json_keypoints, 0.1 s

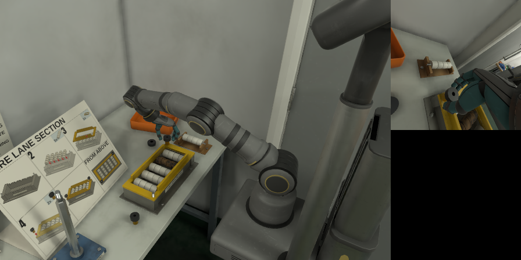R 512 -96 853, 1 0 -100, -83 -56 0, 35, tips 13 16 105, 19 63 105, 6 63 105. Base. Camera -45 705 1582, 39 -72 -58, -87 -49 3
{"arm": {"points": [511.0, -96.0, 973.3, 534.4, -81.1, 853.4, 489.2, -111.7, 853.2], "thumb": [12.9, 15.6, 104.8], "index": [19.5, 62.7, 105.5], "middle": [5.5, 63.0, 105.3]}, "base": [0.0, 0.0, 0.000]}

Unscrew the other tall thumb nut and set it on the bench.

{"arm": {"points": [511.6, -96.5, 973.2, 535.9, -82.7, 853.3, 487.8, -109.5, 853.1], "thumb": [12.8, 15.8, 104.8], "index": [19.5, 62.8, 105.4], "middle": [5.5, 63.1, 105.2]}}
